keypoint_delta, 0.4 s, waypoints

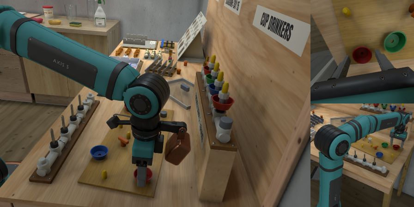R -3 458 460, 0 100 0, 8 0 100, 67. Camera 496, 3 48 87, 100 -6 0

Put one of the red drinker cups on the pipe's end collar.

R500507499500501501500501501
